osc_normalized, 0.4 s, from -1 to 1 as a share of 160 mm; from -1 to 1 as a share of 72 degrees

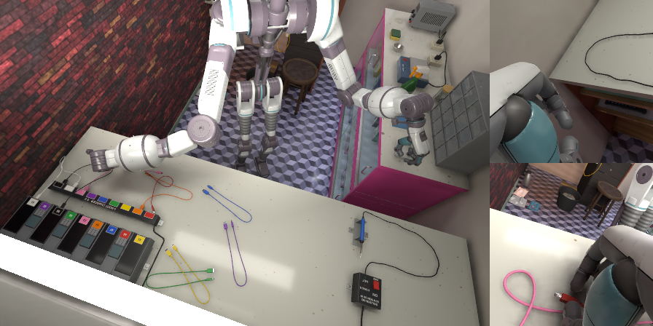R 287 -750 -1, -7 -8 -99, -67 74 -1, 6, tips 24 39 133, 27 76 135, 9 54 93. L 621 482 202, 0 1 -100, -94 -34 0, 2, tips 24 -42 133, 27 -75 135, 9 -54 93. Base. Camera 1010 -382 1102, -48 15 -86, 22 97 5

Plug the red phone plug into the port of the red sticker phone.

[0.004, -0.005, -0.008, 0.000, 0.000, 0.000, 0.94, 0.000, -0.008, 0.003, 0.000, -0.009, 0.000, 0.000, 0.000, 0.000, 0.000, 0.000, 0.000, 0.000, 0.000, 0.000, 0.96, 0.000, 0.000, 0.000, 0.000, 0.000, 0.000, 0.000, 0.000, 0.000, 0.000, 0.000, 0.000]
